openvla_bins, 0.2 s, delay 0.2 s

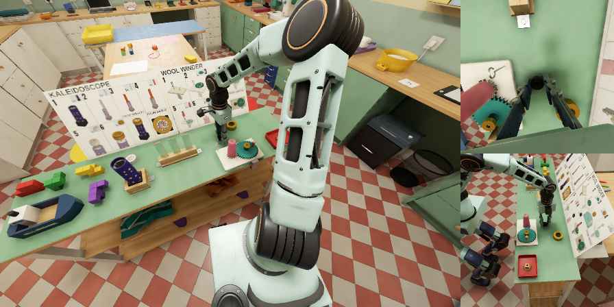R -44 -85 763, -1 60 80, -57 -66 49, 28. Camera 1353, 0 -60 -80

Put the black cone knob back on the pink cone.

136 124 97 129 87 73 42
